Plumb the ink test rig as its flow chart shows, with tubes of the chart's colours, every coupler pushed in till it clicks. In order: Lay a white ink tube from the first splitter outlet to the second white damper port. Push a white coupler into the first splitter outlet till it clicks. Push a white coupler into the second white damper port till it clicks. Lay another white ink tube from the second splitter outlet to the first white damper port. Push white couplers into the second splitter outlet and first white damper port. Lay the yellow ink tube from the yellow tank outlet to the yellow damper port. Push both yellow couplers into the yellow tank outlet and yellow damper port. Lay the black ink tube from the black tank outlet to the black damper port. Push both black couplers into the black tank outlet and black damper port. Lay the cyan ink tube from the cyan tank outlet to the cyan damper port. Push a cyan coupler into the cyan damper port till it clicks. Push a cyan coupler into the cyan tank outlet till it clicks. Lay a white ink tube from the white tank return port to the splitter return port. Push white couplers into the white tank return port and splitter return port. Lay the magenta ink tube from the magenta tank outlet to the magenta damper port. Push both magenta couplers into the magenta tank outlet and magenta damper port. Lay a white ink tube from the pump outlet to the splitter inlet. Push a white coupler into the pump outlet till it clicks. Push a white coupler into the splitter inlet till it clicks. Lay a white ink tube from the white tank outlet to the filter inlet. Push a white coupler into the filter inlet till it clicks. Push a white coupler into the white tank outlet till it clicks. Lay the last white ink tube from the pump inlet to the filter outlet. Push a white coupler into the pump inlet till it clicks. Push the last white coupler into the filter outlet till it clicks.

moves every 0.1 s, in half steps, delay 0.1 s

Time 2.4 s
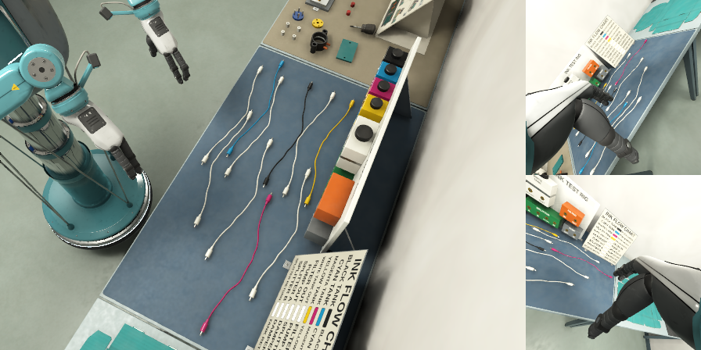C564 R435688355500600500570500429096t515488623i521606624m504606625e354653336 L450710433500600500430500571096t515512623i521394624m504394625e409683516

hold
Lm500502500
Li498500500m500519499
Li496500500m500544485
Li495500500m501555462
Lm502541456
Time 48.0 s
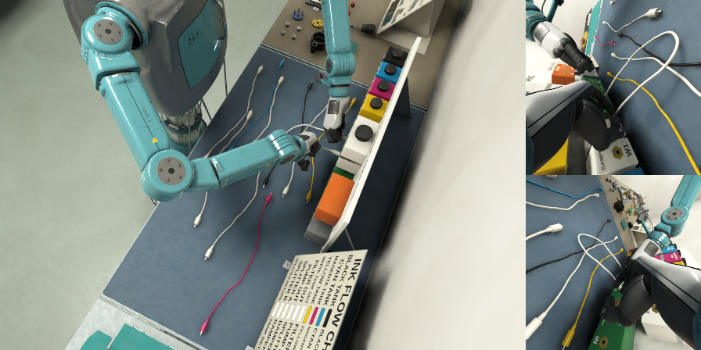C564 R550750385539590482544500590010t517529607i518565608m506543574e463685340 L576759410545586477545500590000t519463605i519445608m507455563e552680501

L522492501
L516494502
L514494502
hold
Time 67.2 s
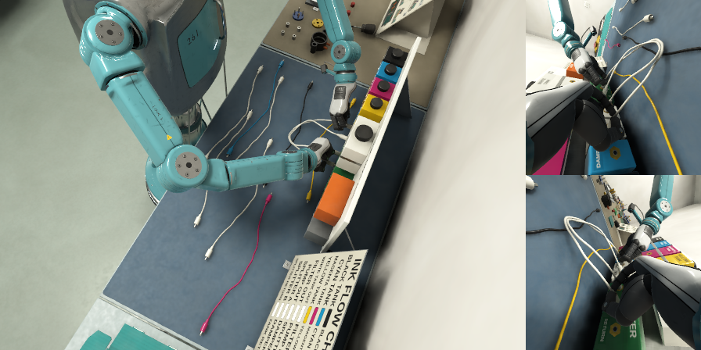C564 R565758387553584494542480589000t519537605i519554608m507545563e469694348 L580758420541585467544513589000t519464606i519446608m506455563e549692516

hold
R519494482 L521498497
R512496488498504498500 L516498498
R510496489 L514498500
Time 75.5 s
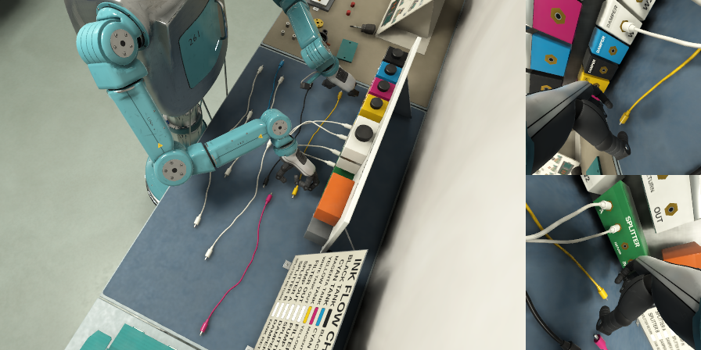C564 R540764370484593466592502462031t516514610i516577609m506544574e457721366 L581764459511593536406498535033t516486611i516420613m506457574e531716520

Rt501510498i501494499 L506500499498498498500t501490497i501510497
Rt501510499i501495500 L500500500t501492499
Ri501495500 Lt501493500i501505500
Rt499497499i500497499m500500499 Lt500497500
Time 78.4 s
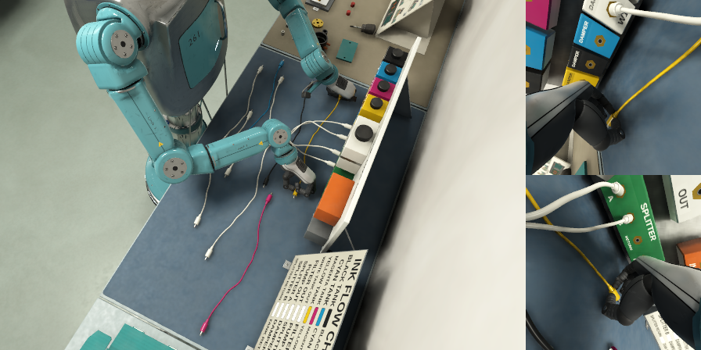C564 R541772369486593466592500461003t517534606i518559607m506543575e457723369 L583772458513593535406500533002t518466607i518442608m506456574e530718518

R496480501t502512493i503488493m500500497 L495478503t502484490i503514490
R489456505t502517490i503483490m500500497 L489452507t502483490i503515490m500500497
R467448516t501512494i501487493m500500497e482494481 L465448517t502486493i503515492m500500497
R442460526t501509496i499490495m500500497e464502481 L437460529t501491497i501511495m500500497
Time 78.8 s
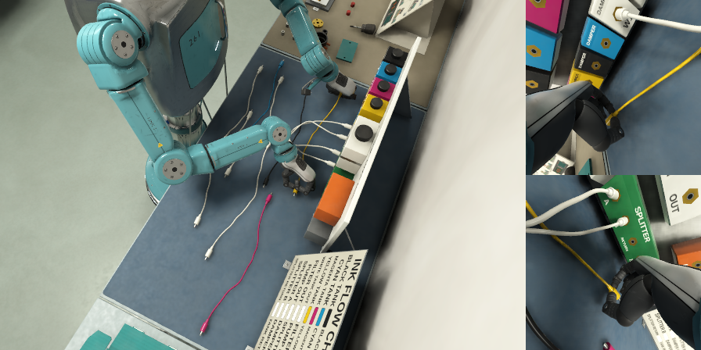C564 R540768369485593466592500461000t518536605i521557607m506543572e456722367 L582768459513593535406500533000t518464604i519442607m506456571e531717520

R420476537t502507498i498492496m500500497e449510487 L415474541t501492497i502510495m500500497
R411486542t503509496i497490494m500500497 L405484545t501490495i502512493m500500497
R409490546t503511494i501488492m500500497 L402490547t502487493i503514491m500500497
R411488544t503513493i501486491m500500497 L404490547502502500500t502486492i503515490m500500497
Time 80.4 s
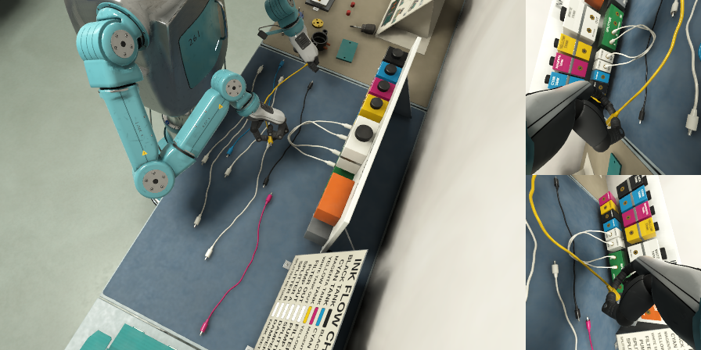C564 R521736392508592461599499517001t519535605i520557607m506546562e448717355 L555748471533592521444501583001t518465605i519443608m506454562e528703554

R547474527500464500500 L526496486500538498500
R550482531500464500500 L528500486500538498500
R552490534498464500500 L531502484500538500500
R553494536498464498500 L531504484500538500500
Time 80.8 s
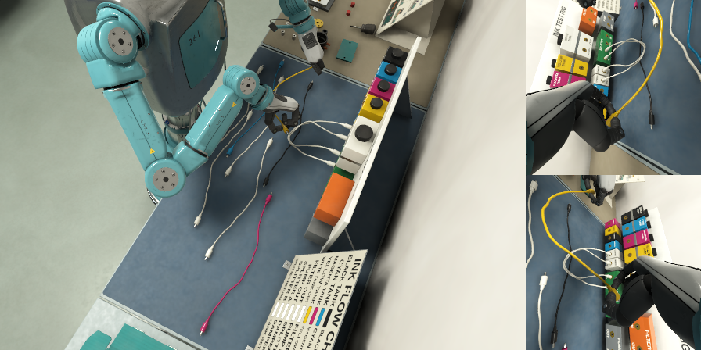C564 R531730398518592464591499542001t519535605i520557607m506546562e456713355 L560747468539591512470500595001t518465605i519443608m506455562e530697557

R555498538500464498500 L533508482500538500500t500492497i501509494
R557500540500464500500t501509496i501490494 L535510481500538500500t501490496i502511493
R557500540500466500500t500511495i501489493 L535512481500538498500t501492497i502509494
R557500540500466498500t501513494i502487492 L535512481500538498500t501490496i501511493
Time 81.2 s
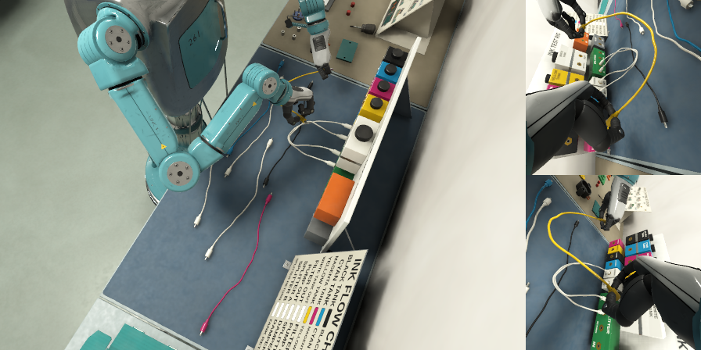C564 R543729406527591469577499564001t519535605i519557607m506546562e465709357 L567748464540591501497500600001t518465606i520443608m506455562e534692556

R557500540500464498500t501514493i503486491 L537514481500538500500t502488495i498512492
R557500538498464500500t502516491i504484489 L539514479500538500500t502490496i499511493e531482468
R564506533498466500500t502517491i504483489 L544518476500538498500t502488495i500513492
R571516526500468498500t502518490i504482488 L550524475500536498500t502489495i501512492
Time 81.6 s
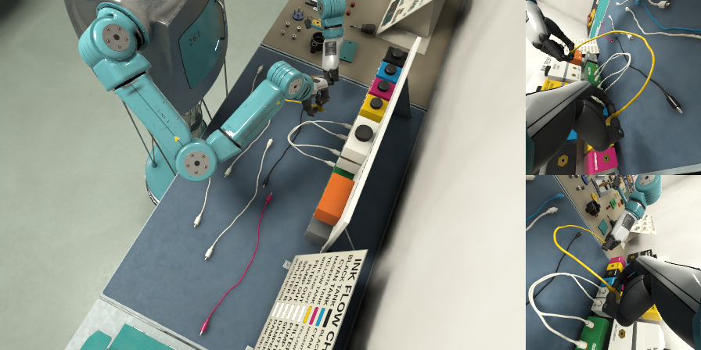C564 R556729415534591476558500582001t519536605i519557607m506546562e475705362 L575751459540591490525500597001t517465606i520443608m506455562e539689551

R568528506500478498500 L555534471500526500500t502492497i502509494
R561536486500490498500 L559540470498514500500t502490496i502511493
R551528479 L552532473500506500500t501488494i501513491
R541514480 L544518478t501486493i502514490
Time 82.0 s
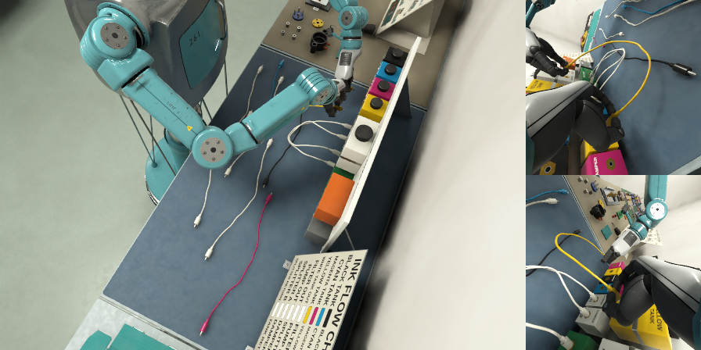C564 R570735417538591481544500590000t519536605i519557607m506546562e483702368 L587758453538591482542500591001t518465606i520443608m506455562e544693538

R524504489 L526506488500500498500t502485492i503516489
R507502497500500500500t501514493i503485490 Lt502488494i501513491
R500500500t500510496i502488493m500500499 Lt501493497i501509494m500500499
Rt500507498i502491495 Li502508495
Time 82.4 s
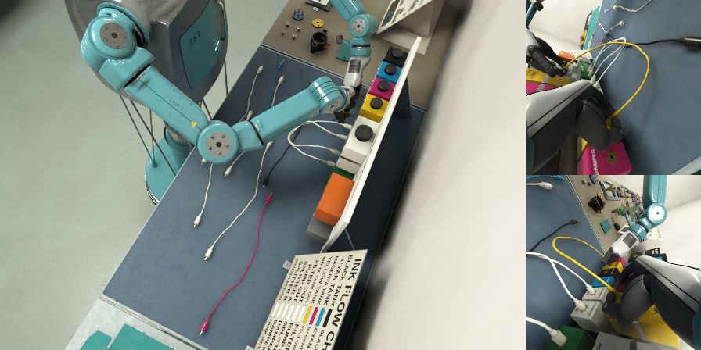C564 R576737414538591482543500590000t519536605i519557607m506546562e485700370 L593760450538591482543500590001t519465606i519443607m506455562e545695531

Lt500494497
Rt502507497i496491494 Lm500500501
hold
hold
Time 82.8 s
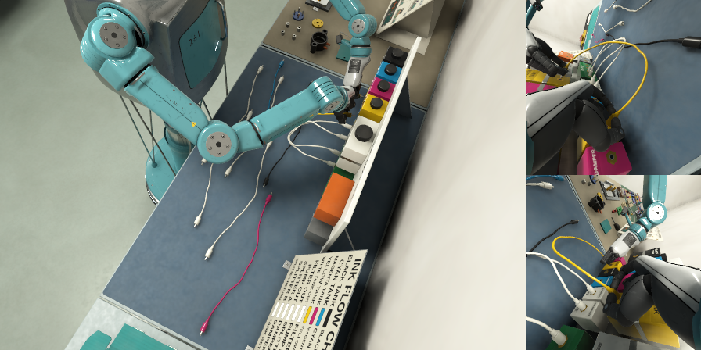C564 R576737414538591482544500590001t517535606i520557608m506546562e485700370 L593760450538591482543500590002t518465606i520443608m506455562e545695532

hold
hold
hold
R504500499503500507500 L506498503
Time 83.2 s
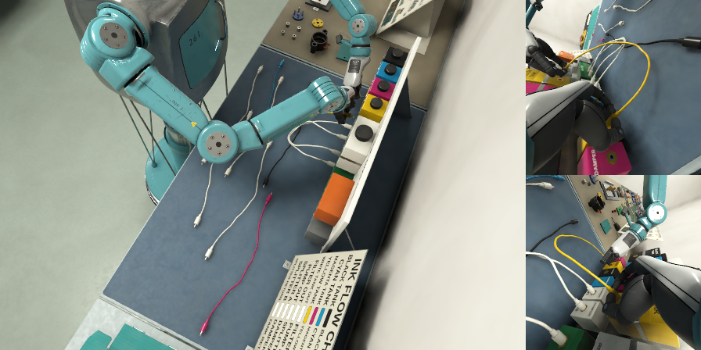C564 R576737414538591482544500590001t518535606i518557608m506546562e485700370 L593760450538591482543500590002t518465606i520443607m506454563e545695532

R508500499506500513500 L508498503
R508498499505500511500 L508500501
R506498499 L506500499
R507500497 L507500497
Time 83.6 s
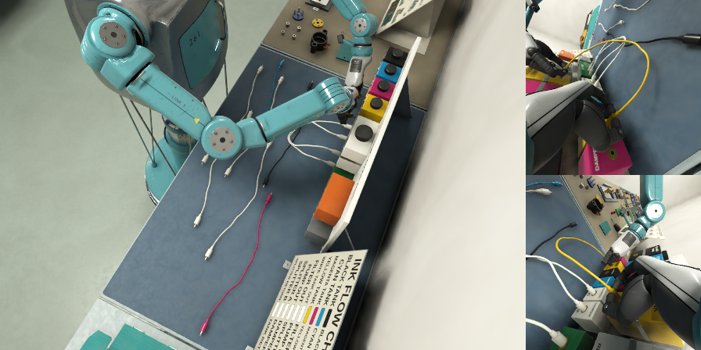C564 R577737414532593484544500590001t518535606i518557608m506546562e488698372 L594760450538591482543500590002t518465606i520443607m506454563e545695531

R507500497 L507500495
R505500497
Lt502492497i501509494
Rt501509496m500500501 Lt502490496i501511493
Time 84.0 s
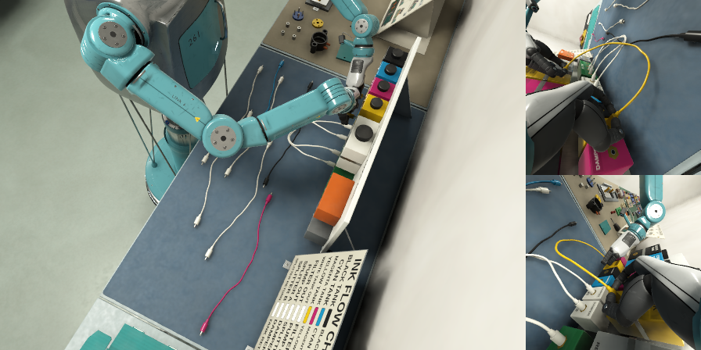C564 R578737414532593484543500590001t518535606i518557608m506546562e488698373 L595760450538591482543500590002t518465606i520443607m506454563e546695530

Rt501511495i502489493 Lt502488494i501513491
Rt502513493i503487491 Lt501486493i501514490
Rt502515492i504485490 Lt501484492i501516489
Rt502517491i504484488 Lt502483491i503517487
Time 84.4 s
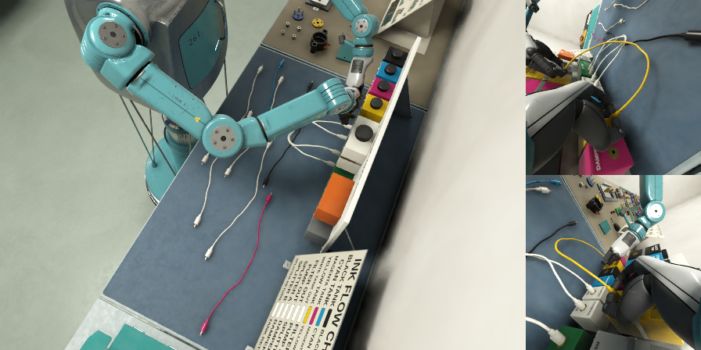C564 R578737414533593484544500590001t518535606i518557608m506546562e488698373 L595760450538591482543500590001t519465606i519443607m506454563e546695530

Rt502518490i504482487 L504498501500500500500
hold
hold
hold
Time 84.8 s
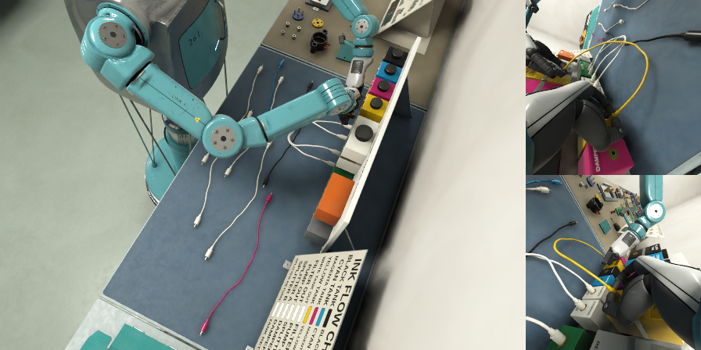C564 R578737414533593484544500590000t518536606i519557608m506546562e488698373 L595760449538591482544500590001t519464605i519443607m506454563e546695530

hold
hold
R507496495 L510494499
R511494492 L516490498
R514490486 L521486495
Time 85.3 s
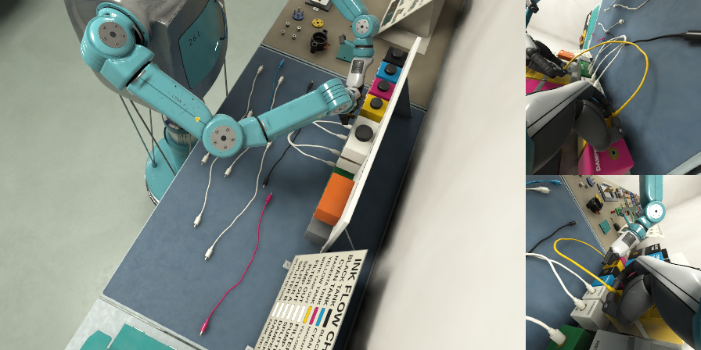C564 R578737413532593484543500590000t519536606i519557608m506546562e489698373 L595760449537591482544500590001t519464605i518443607m506454563e546695529

R517490482 L525486495
R516492484 L521488495t500485493
Rt500517491i504481485
R507494495 L512492502
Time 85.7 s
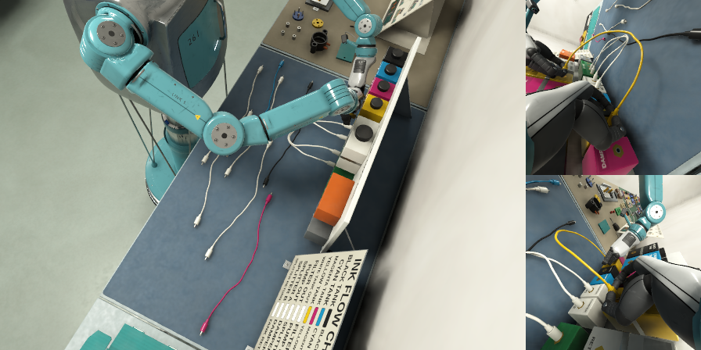C564 R579736413532593485543500590000t520536605i519557608m506546562e489696373 L596759449537591482544500590000t521464605i518442608m506454563e546695527

R502494500 L505494505
hold
R502496498 L506496503
hold
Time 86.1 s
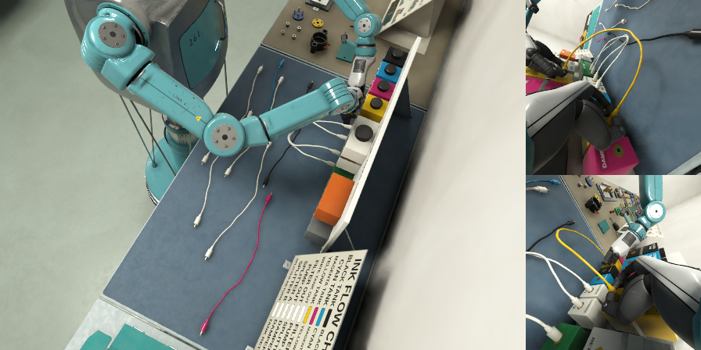C564 R579735413532593484543500590000t520536606i519557608m506546562e489697373 L596759449537591482544500590000t521464605i518442608m506454563e546695529

R502496498 Lt499485493i505519485
hold
hold
hold
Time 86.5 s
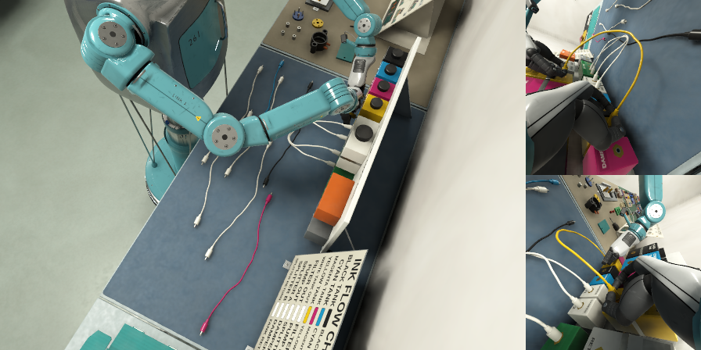C564 R579735413532593484544500590000t519536606i519557608m506546562e489697373 L596759449537591482544500590000t520464605i518442608m506454563e546695529

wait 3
Rt500516492
Rt500511495i503486491 Lt499490496i503513491
R502498498t500503499i501496498 L506498501t500498499i501504498
R500502498499500496500t500499500i500501500 L502500500498498498500t500501500i500499500
R495502503495500489500t500499500i500501500 L495502503497500493500t500502500i500499500
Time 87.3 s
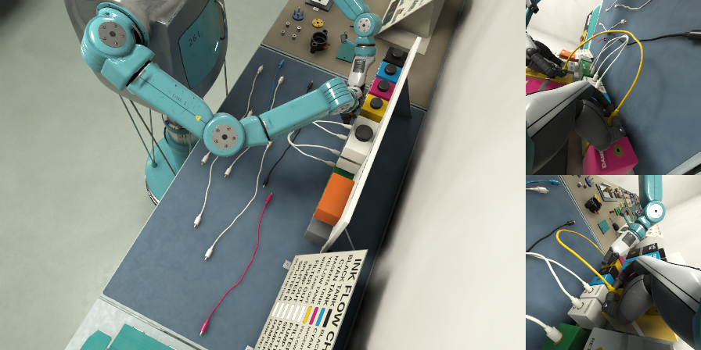C564 R579735413532593484544500590001t519536606i518558608m506546562e489697373 L596759449537591482544500590001t520464606i518442608m506454563e546695529

R487504506492500485500t500498500i500502500 L489504507495500489500t500502500i500498500
R482504512491500480500t500498500i500502500 L483504508494502487500t500502501i500498500
R482504512490500482500t500496501i500503499 L480502509494502487500t500503500i500497500
R489500507493500489500t500497499 Lt500501500
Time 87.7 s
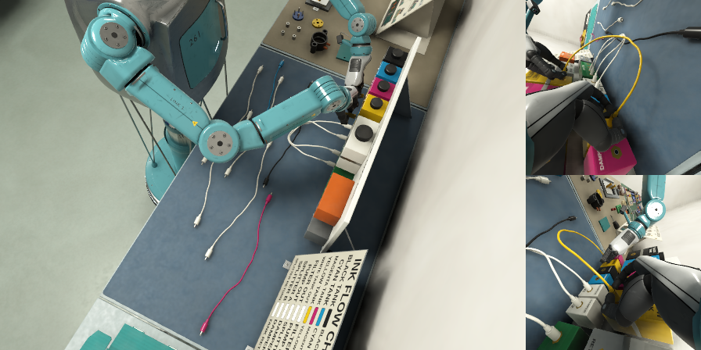C564 R577735414542589480544500590005t519533606i518560609m506546562e485700370 L594759450544588479544499590005t520467606i518440608m506454563e544695534

Rt499499500i499502500m500499505 L498500502498500498500t499501500m500501505
R500500500m500498507 Lt498500500m500501506
Rm500498507 Lm500500506
Rt499500500m500499507 Lm500500506
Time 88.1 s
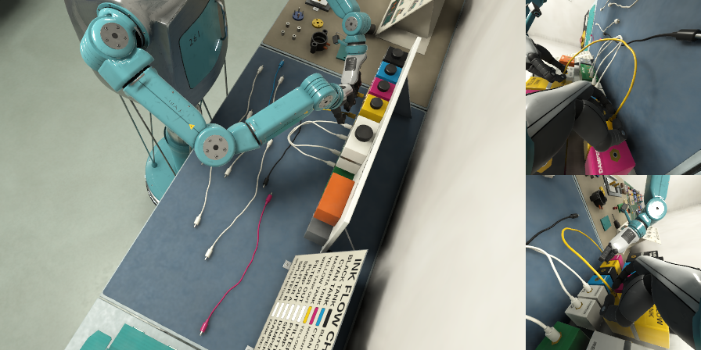C564 R576735415546586477544500590008t519531606i518563608m506544567e483702369 L593759451547586478544500590007t519469606i518437608m506456567e543696536

Lm500501505
Rm500500502 Lm500501504
Rm500501502 Lt499501500
Rt500504500i501495499 Lt499496500i500504499
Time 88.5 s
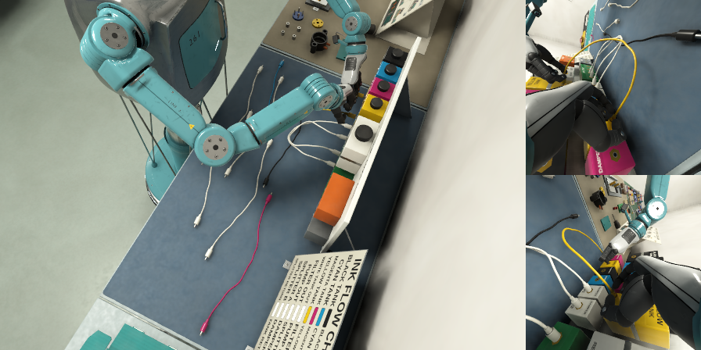C564 R576735415546586477544500590007t518531606i518563608m506543573e483702369 L593759451546586478544500590007t518469606i518437608m506456573e543696536

Rt500505500i501494499 Li500506499m500500501
Lt500496500i500505500
Ri501495500 Lt500497500i500505500
Ri501496500 Li500505500
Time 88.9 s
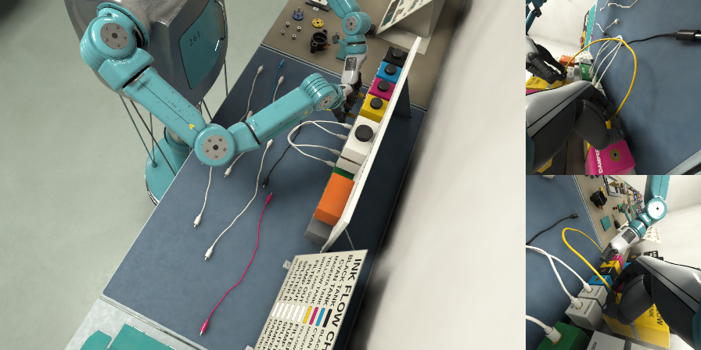C564 R576735415546586477544500590001t518535606i519558607m506544574e483702369 L593759451546586478544500590001t517465606i518442608m506457574e543696536

Rt500497500i500498500 Li500501500
Rt500502498i500497498m500500499 Lt501499498i501503498m500500499
Rt501509495i501492495m500500497 Lt501493495i502508494m500500497
Rt502514492i503488491 Lt502488492i503513491
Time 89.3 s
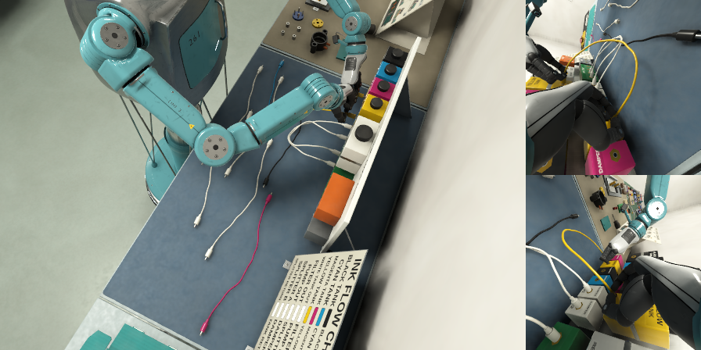C564 R576735415546586477544500590000t518535606i519555607m506544574e483702369 L593759451546586478544500590000t518464606i519444608m507456574e543696536

R500500500t502514492i503486491m500500497 Lt502487493i503513492m500500497
Rt502514492i503486492m500500497 L500498500t502486493i503514492m500500497
R502496498t501512494i502488494m500500497 L500496498t501490495i502511494m500500497e504492501
R505496497t501508496i502492496m500500497 L505494497t501494497i502507497m500500497e504490499
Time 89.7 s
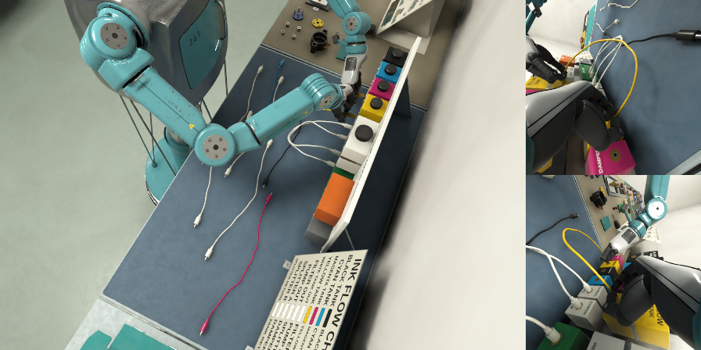C564 R576735415546586477544500590000t518536605i519554607m507544570e483702369 L593759451546586478544500590000t518464606i519445608m507456570e543696536

R509496491t500507497i501493496m500500497 L509494495i501508496m500500497
R512498488t500509496i500492495m500500497 L513496494t500492496i499508495m500500497
R516500486t500511495i500490494m500500497 L517498492t500490495i500510494m500500497
R519502482t500512494i502488493m500500497 L521498493t501488494i503512493m500500497
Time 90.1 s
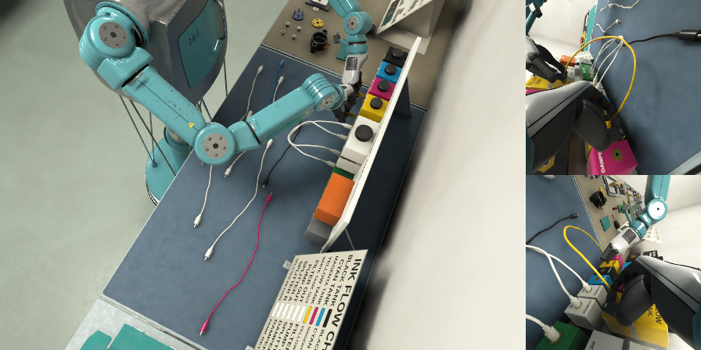C564 R576735414546586478543500590000t519536605i519554608m507544566e484701369 L593758450546586478544500590000t518464606i519446608m507456566e544695535

Rt500513493i502487492m500500497 Lt501487493i502513492m500499498
Rt499515492i500486491m500501498 Lt500486492i500513491m500499498
Lt501484491i503515490m500499499
hold
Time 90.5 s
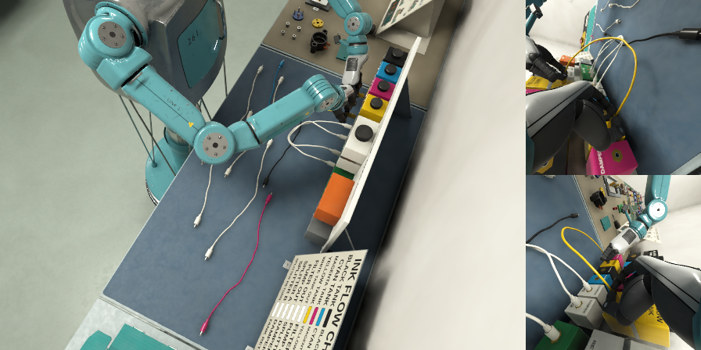C564 R576735414546586478543500590000t519537605i520554608m507545563e484701370 L593759450546586478545500589000t519464606i519446608m507455563e544695534

hold
hold
R521498481 L525494495
R523498477 L529492494
R525500477 L533492493
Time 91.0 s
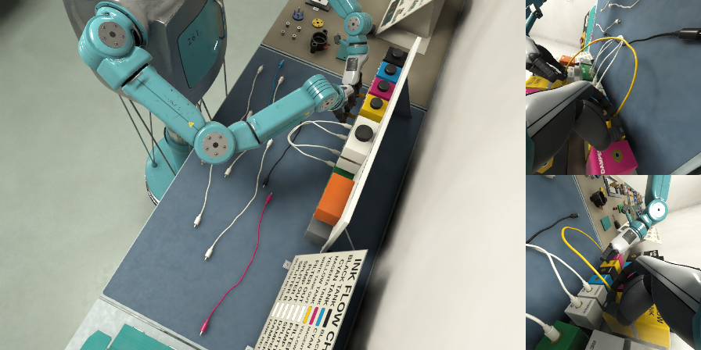C564 R577735414546586478543500590000t519537605i519554608m507545563e484701370 L593759450545586478545500589000t519464606i519446608m507455563e544695534

R526502475 L538492491
hold
hold
R519500482 L527494496
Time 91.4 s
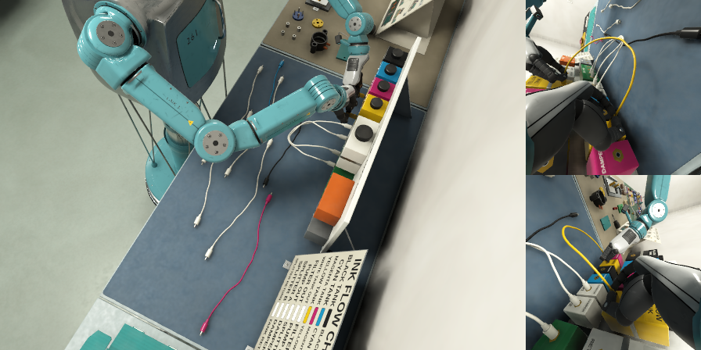C564 R577735414546586478543500590000t519537605i519554607m507545563e485700370 L594759449545586478545500589000t520464606i519446607m507455563e544695533

R512500488 L520494499
R510500487 L518496499
hold
R512500488
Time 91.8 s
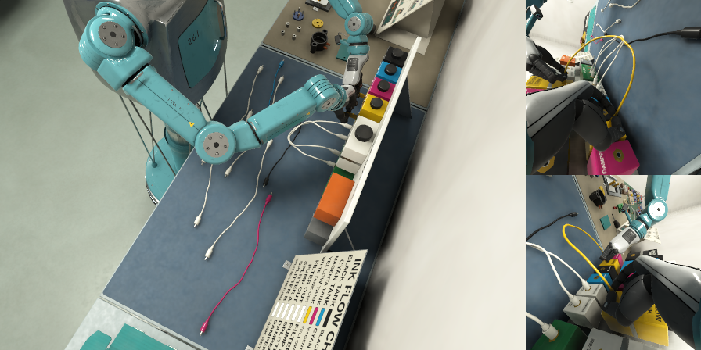C564 R577735414546586478543500590000t519537605i519554608m507545563e484701370 L594758449546586477545500589000t520464606i519446607m507455563e544695534

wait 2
L525496497i503516490
L531496498t500483490i503516489
L535494497i503517489
L539494493
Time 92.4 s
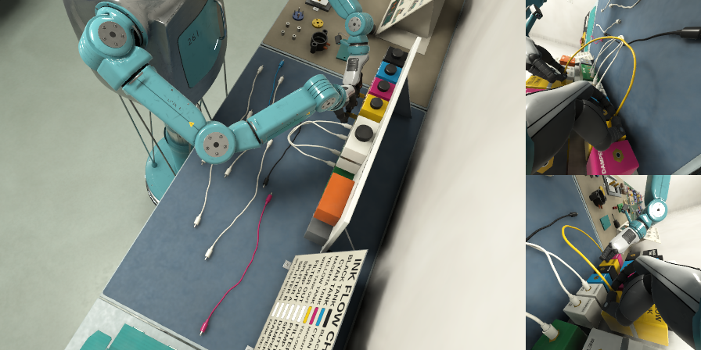C564 R577735414546586478543500590000t519537605i519554608m507545563e485701370 L594759449545586477545500589000t520464606i519446607m507455563e544695533

L535494493
L539494493
L539494493
L537494493
